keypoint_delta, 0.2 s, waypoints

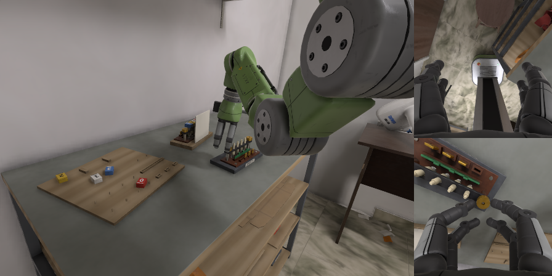R 67 282 651, -11 99 3, -22 1 -97, 24, tips 18 -20 146, 18 20 146, -18 13 144, -18 -14 144. L -255 166 66, 0 100 0, 16 0 99, 126, tips 18 74 147, 18 -74 147, -18 -74 147, -18 74 147. Base. Camera 357, 2 37 93, 100 -6 0

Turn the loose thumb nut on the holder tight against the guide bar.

R500501499485500496513500485t500500500i500500500m500507502r500495502 L500500500499500500499500500 B500500500
